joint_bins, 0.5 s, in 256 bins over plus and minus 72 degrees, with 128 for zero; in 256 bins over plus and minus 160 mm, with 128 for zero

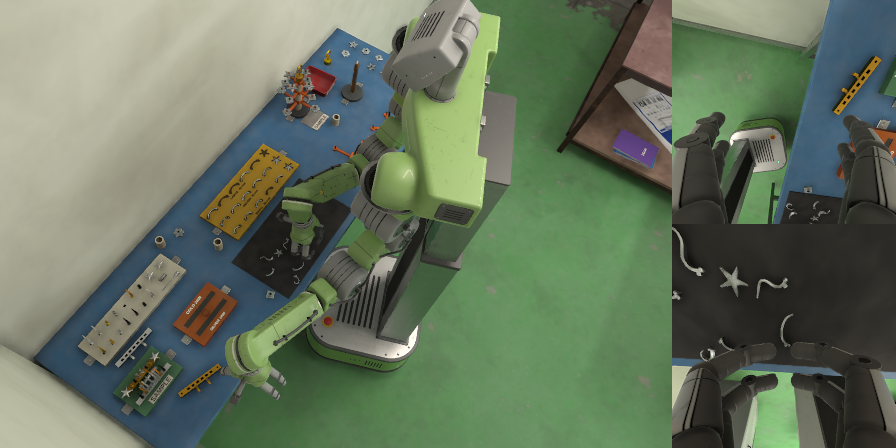R joints -53 -18 43 81 135 143 -77, 251 99 29, -18 4 -98, -22 -97 0, 14, tips 18 -15 131, 18 15 131, -18 15 131, -18 -15 130. L joints 57 -21 79 54 123 144 -124, 297 532 129, 0 0 -100, 98 -18 0, 126, tips 18 74 147, 18 -74 147, -18 -74 147, -18 74 147. Torso joints 740. Base. Camera 149 791 1505, 2 -47 -88, -97 -21 9

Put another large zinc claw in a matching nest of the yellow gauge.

129 130 124 127 131 124 130 27 128 128 128 128 128 128 128 128 128 128 128 128 128 128 128 128 128 128 128 255 128 128 128 128 128 128 128 128 128 128 128 128 128 128 128 128
